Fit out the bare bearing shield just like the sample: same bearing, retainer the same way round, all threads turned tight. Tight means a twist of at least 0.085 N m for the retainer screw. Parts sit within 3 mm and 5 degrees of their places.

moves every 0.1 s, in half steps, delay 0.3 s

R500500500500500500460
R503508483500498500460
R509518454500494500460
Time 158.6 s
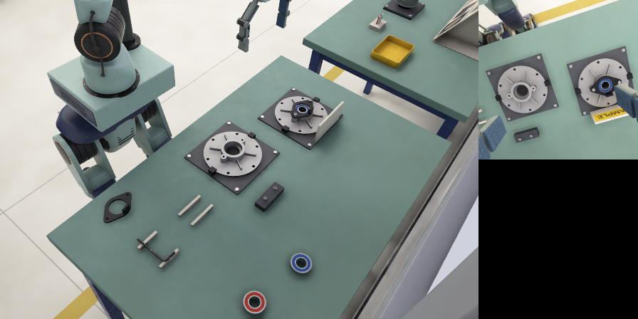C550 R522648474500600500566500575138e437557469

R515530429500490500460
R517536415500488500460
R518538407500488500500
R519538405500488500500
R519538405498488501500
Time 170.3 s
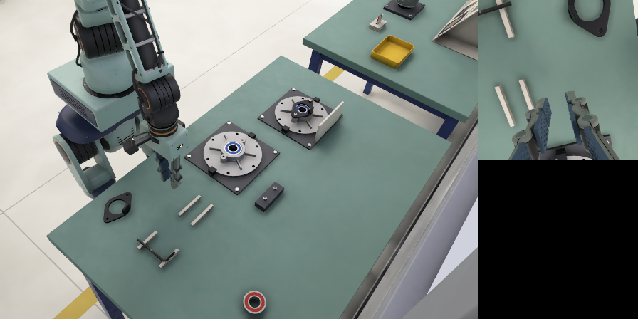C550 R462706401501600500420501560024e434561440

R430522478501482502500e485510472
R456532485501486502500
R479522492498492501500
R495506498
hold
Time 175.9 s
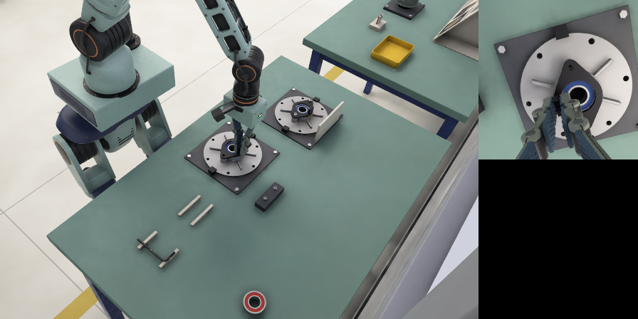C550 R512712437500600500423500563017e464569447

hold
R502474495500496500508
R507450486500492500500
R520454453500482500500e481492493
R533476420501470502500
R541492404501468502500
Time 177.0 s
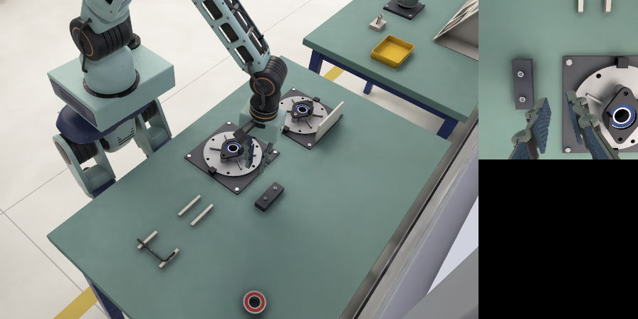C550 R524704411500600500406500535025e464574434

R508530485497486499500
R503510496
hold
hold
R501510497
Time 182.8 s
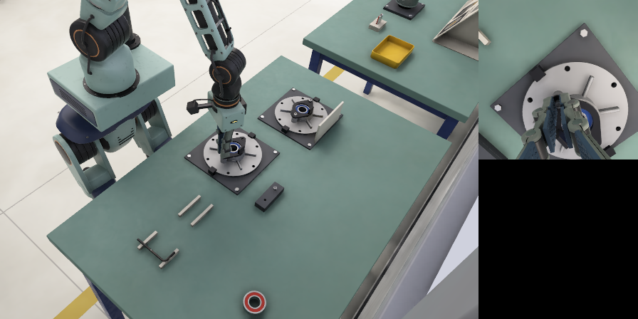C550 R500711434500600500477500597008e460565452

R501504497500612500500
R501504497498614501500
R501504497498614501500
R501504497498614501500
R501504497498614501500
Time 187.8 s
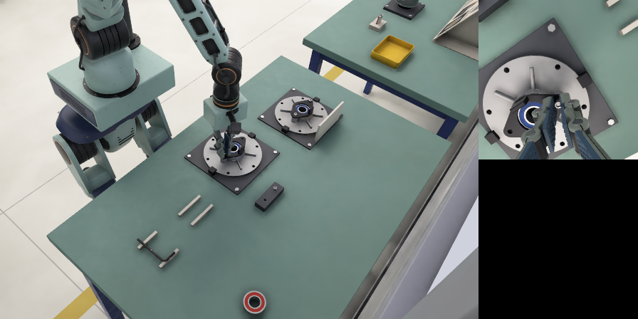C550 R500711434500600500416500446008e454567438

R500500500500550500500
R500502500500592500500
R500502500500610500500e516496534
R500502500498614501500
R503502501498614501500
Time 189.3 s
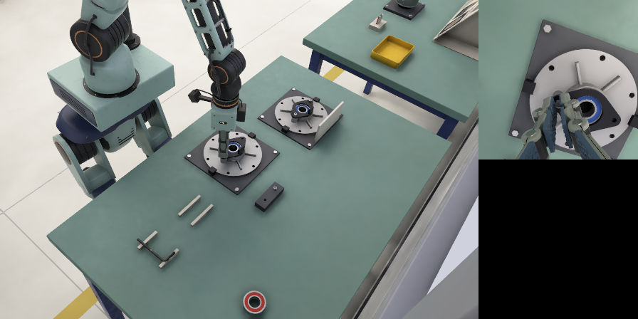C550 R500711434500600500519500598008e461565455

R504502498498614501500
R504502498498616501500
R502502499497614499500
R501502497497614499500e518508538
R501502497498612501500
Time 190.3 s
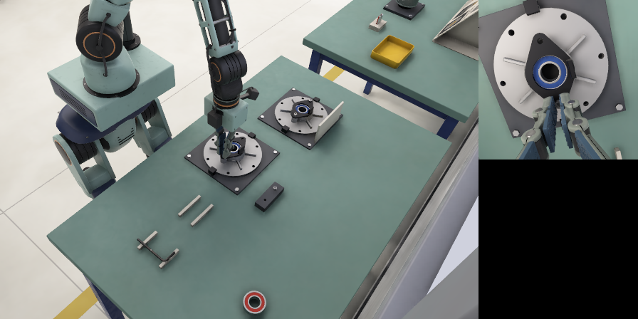C550 R501711434500600501570500428008e468568471

hold
R502502499500502500500
hold
R502502499500498500510
R502502499500498500508
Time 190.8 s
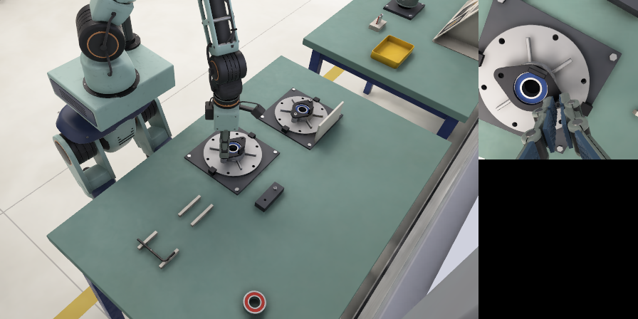C550 R501711434500600500504500400008e472571478

hold
hold
R498500501500492500500
R498500501500452500500
R498500501500408500500
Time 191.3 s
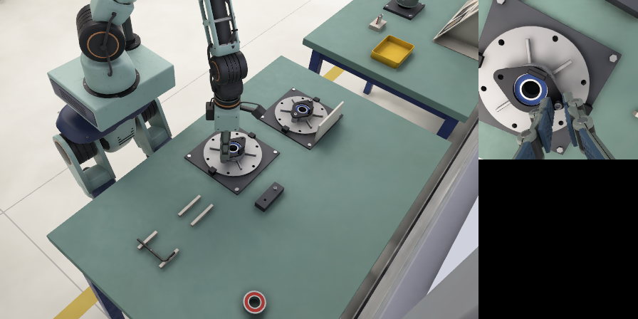C550 R501711434500600500504500400016e472571478

R500500500500390500500
R500498500502386499500
R500498500502388499500
R499500498500386500500
R500500500500386500500
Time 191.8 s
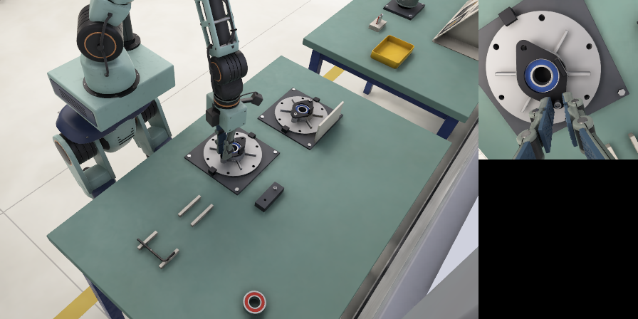C550 R501711434500600500567500426016e469569472

R500500500502388499500
R500500500502386499500
R500500500500386500500
R500500500500388500500
R500500500500388500500e491498480
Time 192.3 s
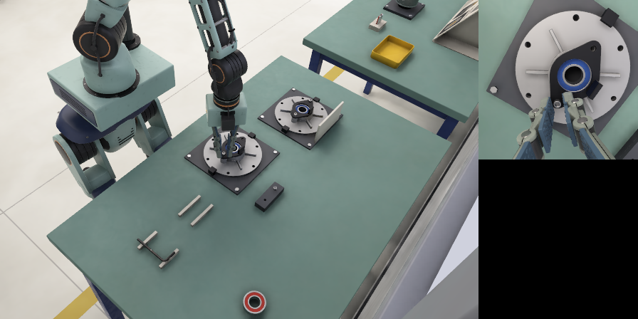C550 R501711434500600500597500525016e465566463

R500500500500388500500
R498500501500386500500
R499500498500386500500
R500500500501386502500
R500500500501388502500
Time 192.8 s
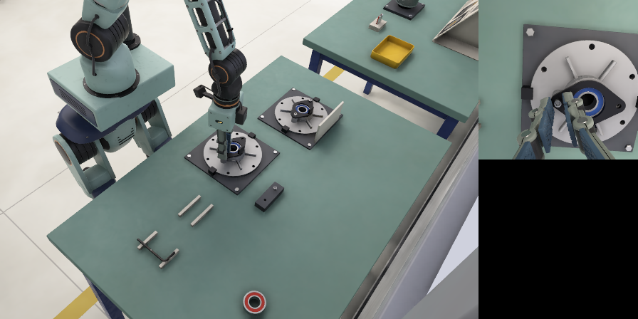C550 R501711434500600500523500597016e462566456

R500500500502386499500
R500500500502386499500
R500500500500386500500
R500500500500384500500
R500500500502384499500
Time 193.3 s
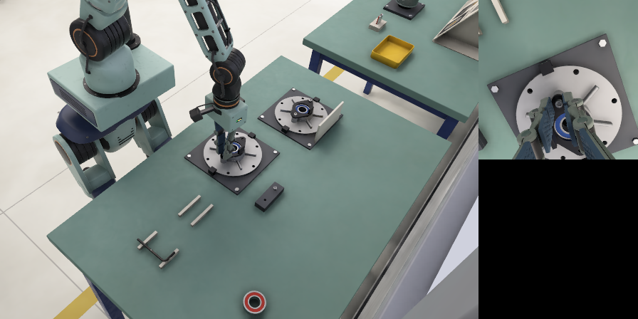C550 R501711434500600500424500565016e458566448

R500500500502386499500e489504476
R500500500500394500484
R500500500500436500500
R499500498500478500500
R500500500
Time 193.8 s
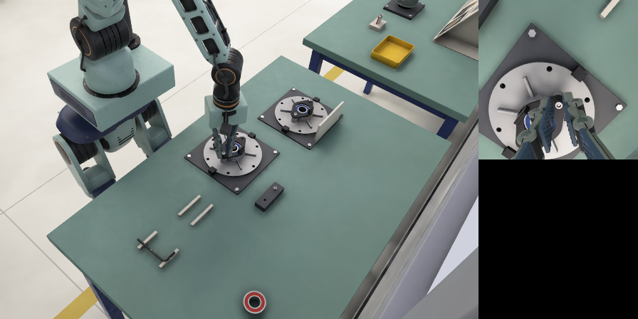C550 R501711434500600500407500463016e455566441

hold
hold
R500500500500508500500
R500500500500548500500
R500500500500592500500
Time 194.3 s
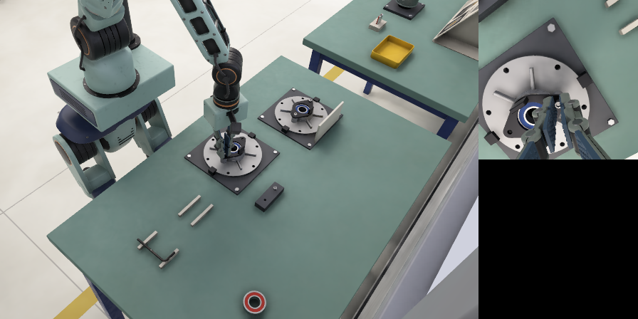C550 R500711434500600500416500446008e454567439

R500502500500610500500
R500502500498614501500
R502502499498614501500
R502502499500616500500
R502502499500616500500
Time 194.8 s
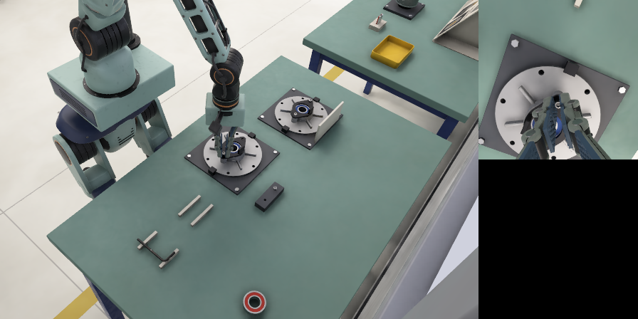C550 R500711434500600500401500511008e456566443

R503502501498614501500
R503502501498614501500
R502502499500614500500
R502502499500614500500
R504502498500614500500
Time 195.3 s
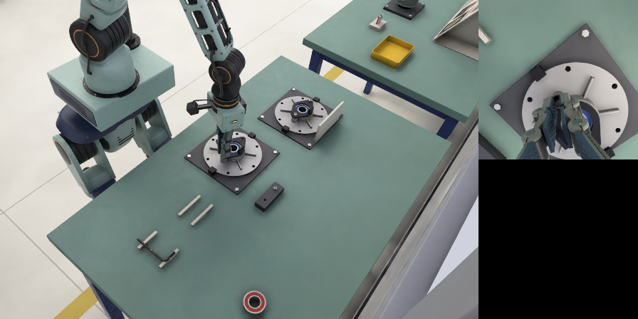C550 R500711434500600500465500594008e459565450

R504502498500614500500
R504502498498612501500
R504502498498614501500e517504536
R504502498497614499500
R504502498497614499500
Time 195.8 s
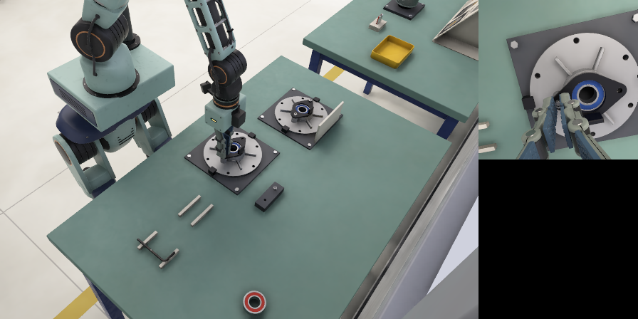C550 R500711434500600501567500574008e462566457

R502502499498612501500
R501502497498614501500
R501502497498616501500
R501502497498616501500
R502502499498612501500
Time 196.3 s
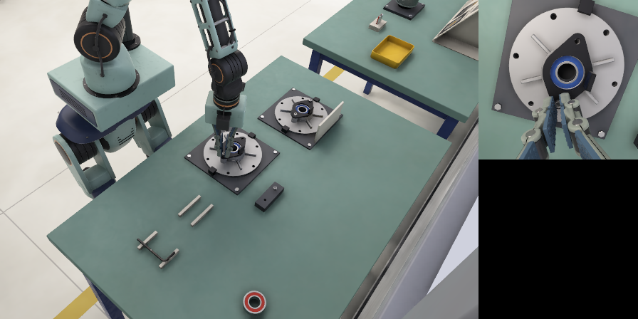C550 R501711434500600501597501476008e466567466

R502502499498612501500
R502502499498604501500
R502502499498566501500
hold
hold
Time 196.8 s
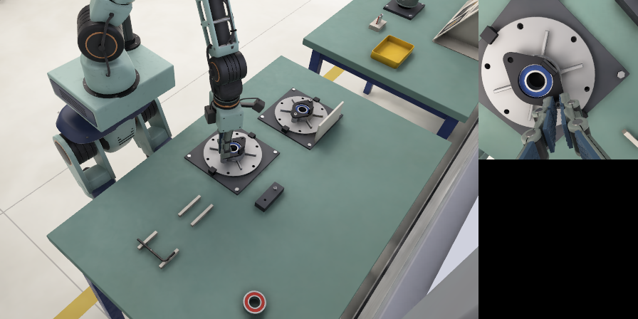C550 R501711434500600501523501403008e470570474

hold
R502502499499500498510
R502502499499500498508
R502502499500498500500
hold
R498500501500472500500
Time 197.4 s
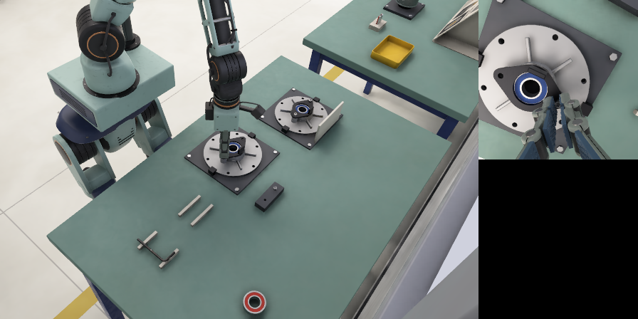C550 R501711434500600500503500400008e472571478

R498500501500426500500
R498500501500396500500e486488471
R500498500500388500500
R500500500500386500500
R499500498502386499500
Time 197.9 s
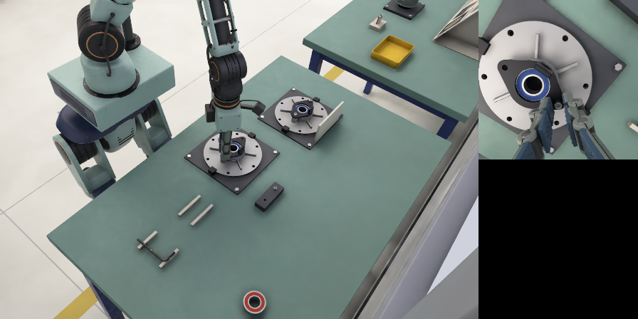C550 R501711434500600500530500405016e470570475

R500500500503384501500
R500498500500388500500
R500500500500388500500
R500500500502388499500
R502500499502386499500
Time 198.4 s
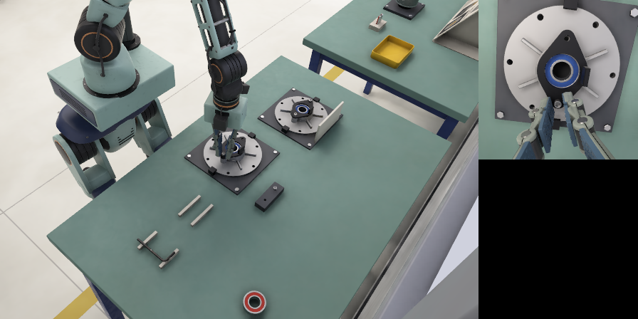C550 R501711434500600500600500493016e465567464

R500500500500386500500
R498500501500386500500
R498500501500386500500
R500500500500386500500
R500500500500386500500e491500480
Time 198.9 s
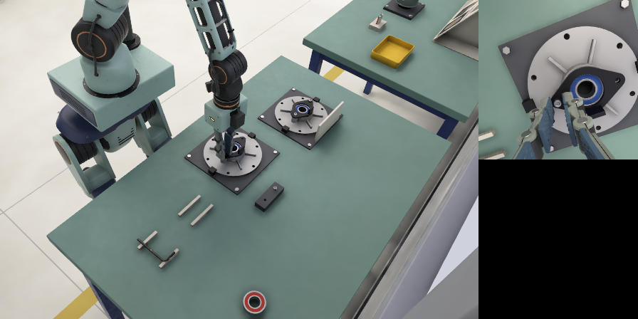C550 R501711434500600500553500585016e462566456

R500500500502386499500
R500500500502386499500
R499500498500386500500
R500500500500388500500
R500500500500386500500
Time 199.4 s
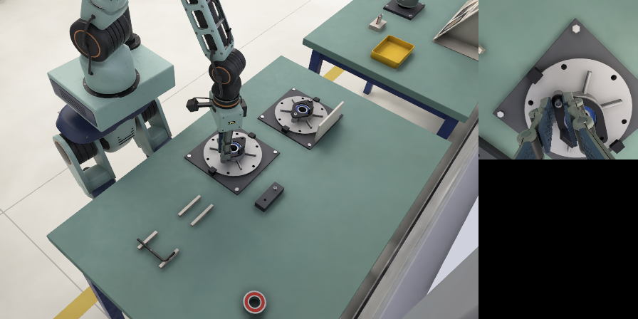C550 R501711434500600500459500591016e459566451

R500500500500388500500
R500500500500388500500
R500500500500386500500
R500500500500412500484
R500500500500458500500
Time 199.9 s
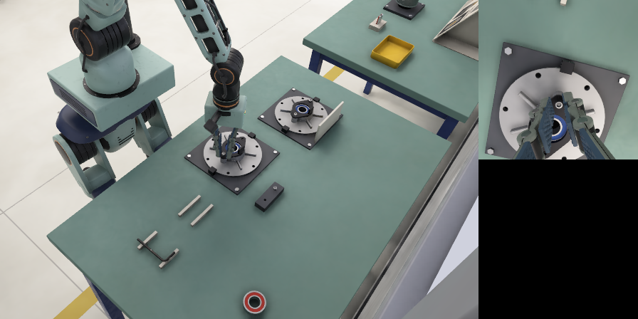C550 R500711434500600500400500506016e456566443

hold
hold
hold
hold
R500500500502526499500e505498511
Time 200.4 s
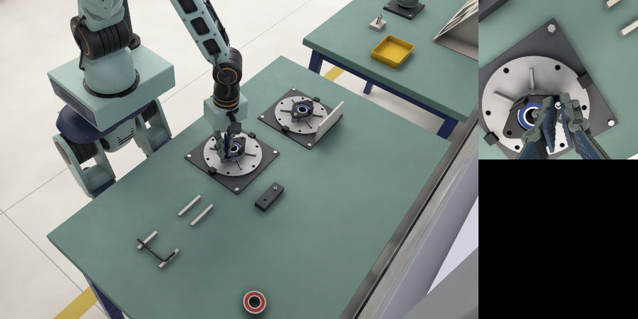C550 R500711434500600499416500446008e454567438

R500500500500572500500
R500500500498604501500
R501500502500612500500
R501502502500612500500
R501502502500612500500
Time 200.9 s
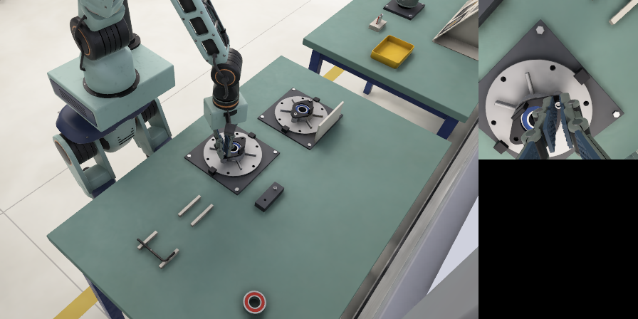C550 R500711434500600500405500470008e455566441

R503502501500614500500
R503502501500614500500
R503502501500612500500
R504502500500612500500
R504502500500612500500
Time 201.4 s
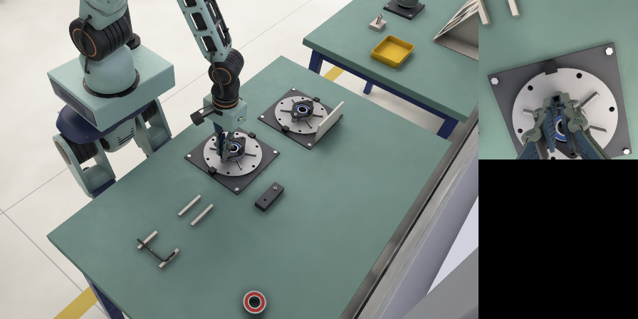C550 R500711434500600500429500571008e458565448

R504502500500614500500
R504502498500614500500
R504502498500614500500
R504502498498614501500
R504502498498614501500
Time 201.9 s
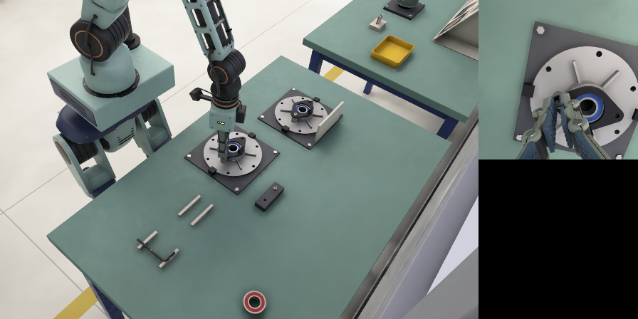C550 R500711434500600500529500596008e461566455

R504502498498614501500
R503502496500616500500e517508536
R503502496498614501500
R501502497498614501500
R501502497497614499500
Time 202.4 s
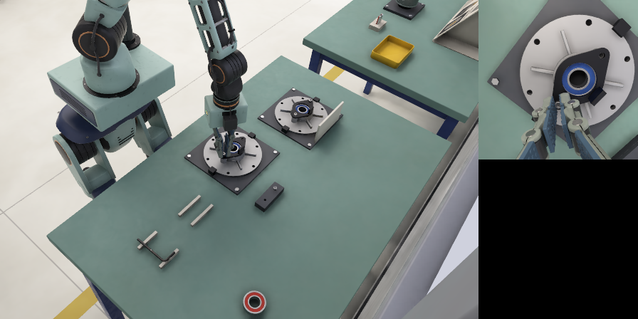C550 R500711434500600501600500508008e466567465

R501502497498614501500
R501502497498612501500
R501502497498614501500
R502502499498588501500
R500502500498540501500
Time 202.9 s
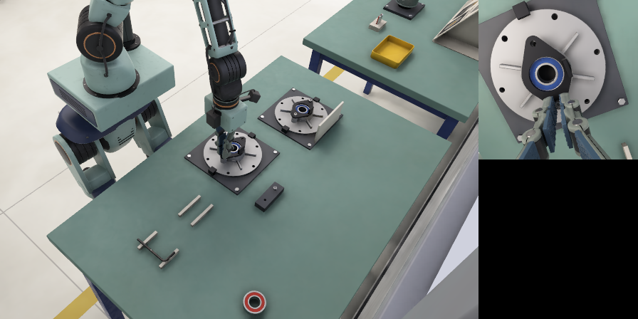C550 R501711434500600501561501421008e469569472

hold
hold
R500502500500498500510
R500502500500498500508
hold
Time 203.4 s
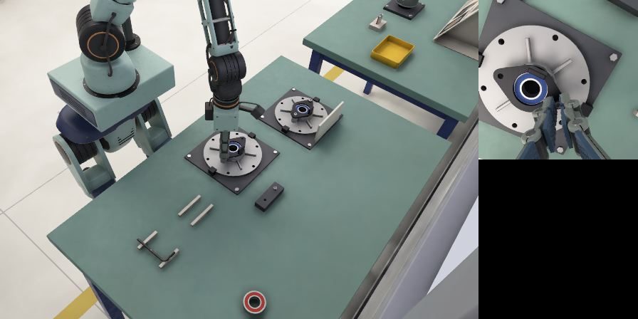C550 R501711434500600500504500400008e472571478

hold
R500500500500492500500
R500500500500452500500
R500498500500410500500
R499498498500388500500
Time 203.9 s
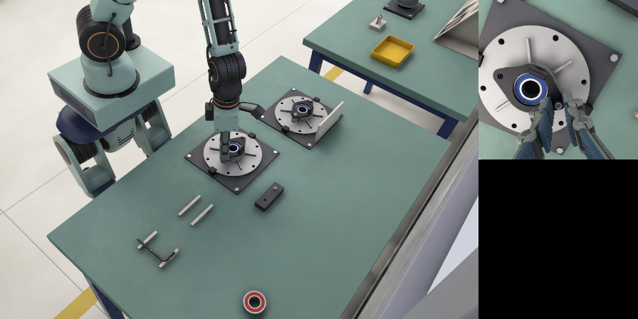C550 R501712434500600500505500400016e472571478

R500500500500386500500
R500500500500386500500
R500500500501388502500
R500500500503386501500
R500500500502388499500
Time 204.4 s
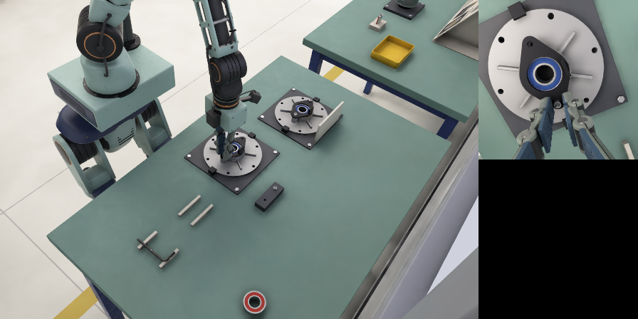C550 R501712434500600500575500434016e468569470

R499500498500388500500
R500500500500386500500
R500500500502388499500
R498500501502386499500
R500500500500386500500e491498480
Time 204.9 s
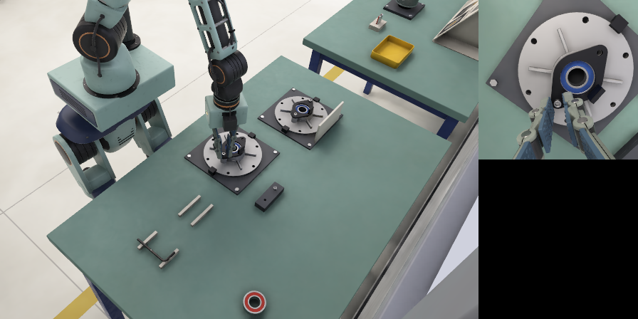C550 R501712434500600500593500536016e464567462

R500500500500386500500
R500500500500386500500
R500500500500388500500
R500500500500388500500
R500500500500388500500
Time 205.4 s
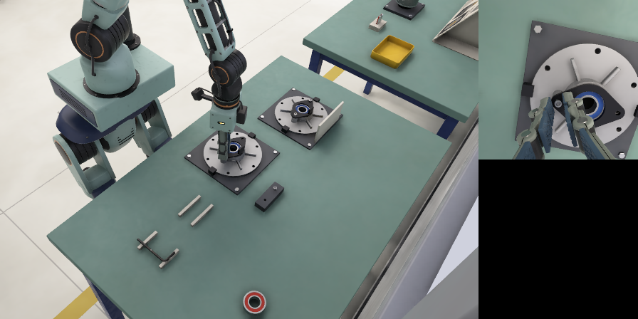C550 R501712434500600500511500599016e461566454

R500500500502386499500
R500500500503388501500
R499500498500388500500
R500500500500386500500
R498500501500386500500e490502478
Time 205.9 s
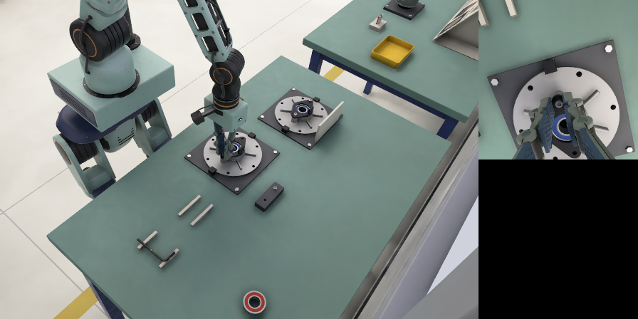C550 R501712434500600500412500547016e457566445

R500500500500396500484
R501500502500434500500
R500500500
hold
hold
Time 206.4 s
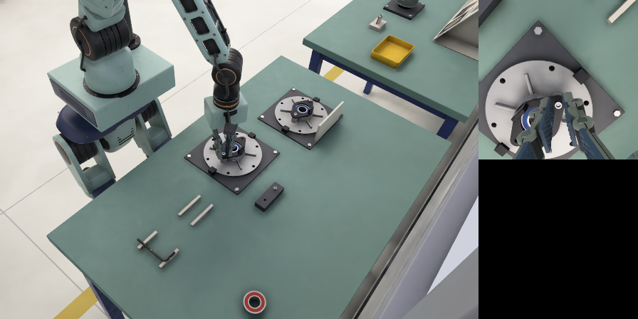C550 R500712434500600500411500454014e455567440

hold
R500500500502508499500
R500500500500548500500
R500500500500592500500
R500500500500610500500
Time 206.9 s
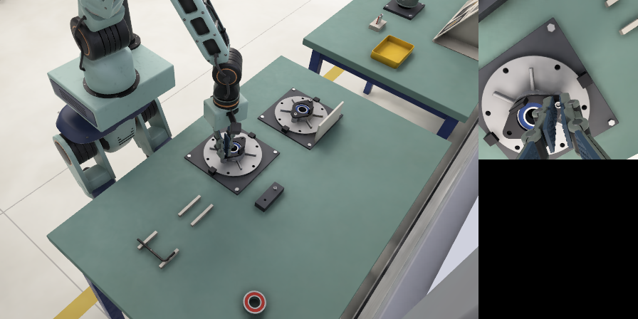C550 R500712434500600500416500446008e454567439

R500500500500614500500
R502502499498614501500
R503502501499614503500
R502502499500612500500
R502502499500614500500
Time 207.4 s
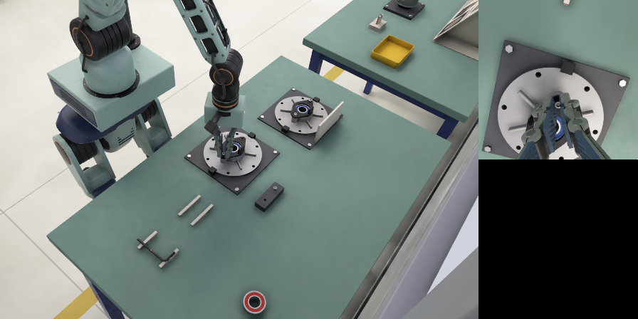C550 R500712434501600500403500523008e456566444

R502502499500612500500
R503502501498612501500
R502502499498612501500
R504502498500614500500
R504502498500614500500e517504532
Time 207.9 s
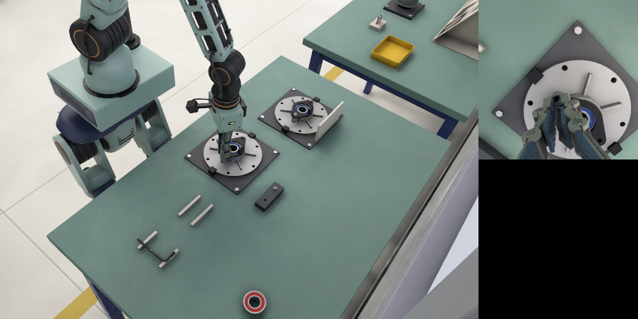C550 R500712434500600500476500597008e460566451

R504502498498614501500
R504502498498614501500
R502502499497614499500
R502502499497614499500
R502502499498614501500
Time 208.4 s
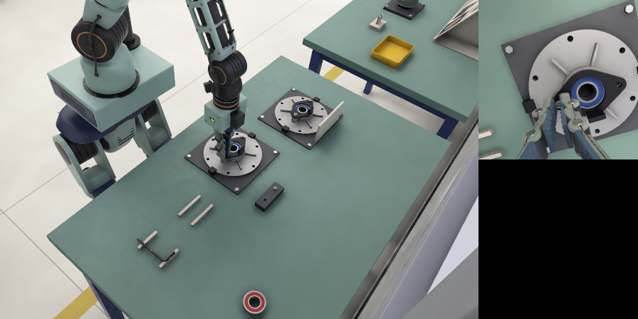C550 R500712434499600501574500567008e464566459

R502502499500612500500
R502502499498614501500
R502502499498612501500
R502502499498614501500
R502502499498614501500
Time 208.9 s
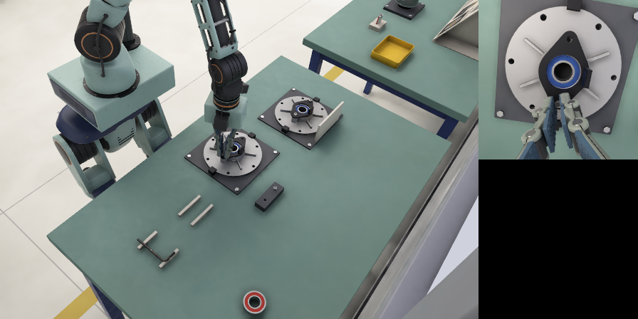C550 R501712434500600501589500455008e468568469

R502502499498606501500e521516541
R502502499497566499500
hold
R502502499500502500500
hold
